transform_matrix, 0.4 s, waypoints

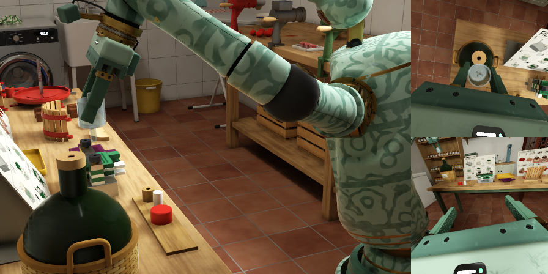R 323 -343 137, 56 83 -7, 83 -55 13, 110. L 459 658 365, 33 28 -90, 67 -74 1, 43. Base. Camera -58 1365 603, 38 -87 -32, -92 -40 -2
right matrix: -0.071 0.828 0.556 0.323 0.129 -0.545 0.828 -0.343 0.989 0.131 -0.068 0.137; gripper: 0.110
left matrix: 0.669 0.668 0.326 0.459 0.605 -0.744 0.282 0.658 0.431 0.009 -0.902 0.365; gripper: 0.043
base: 0.000 0.000 0.000

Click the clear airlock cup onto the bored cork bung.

left matrix: 0.669 0.668 0.326 0.475 0.605 -0.744 0.283 0.674 0.431 0.008 -0.902 0.362; gripper: 0.035
